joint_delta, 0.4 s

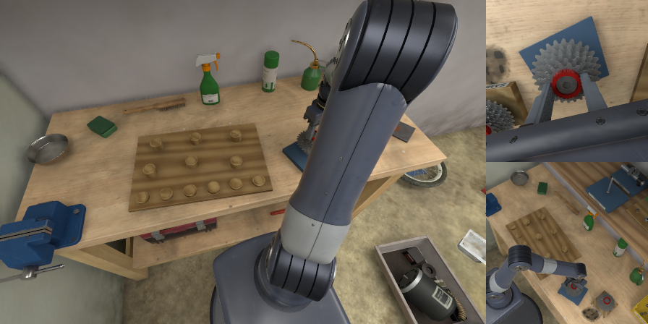R joints 36 31 89 1 59 -45, 417 -254 115, 1 1 -100, -15 99 1, 40. Torso joints 534. Camera 10 131 668, 55 -17 -82, -30 -95 0

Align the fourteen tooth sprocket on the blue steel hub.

R499503508495483508530
